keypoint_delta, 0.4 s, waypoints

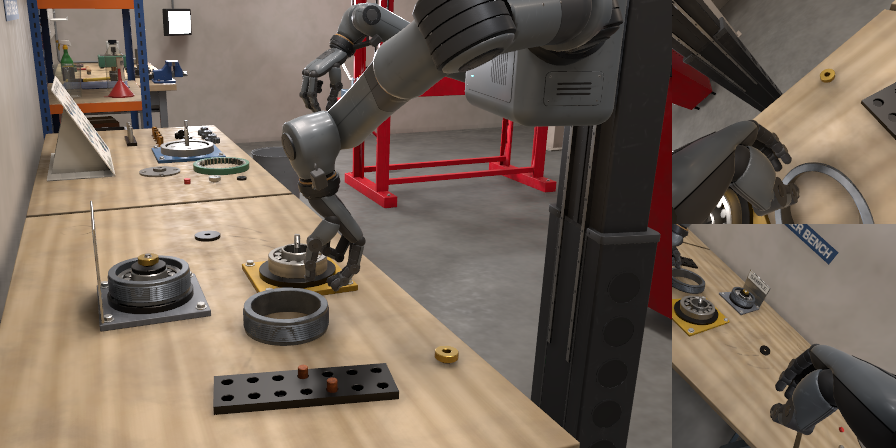R -31 224 1639, 0 100 1, -89 0 -47, 17, tips 17 30 124, 25 63 125, 6 63 125, -13 40 67. L -18 412 1026, -38 92 -13, -86 -40 -31, 28, tips 17 -25 123, 26 -69 124, 6 -69 124, -13 -40 67. Camera 492, 0 30 95, 100 0 0

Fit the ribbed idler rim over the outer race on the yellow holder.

R500500501496501497504501501t501500500i500500500r500500500 L500508501496498499504502502t500501500i500499500m500500500r500500500
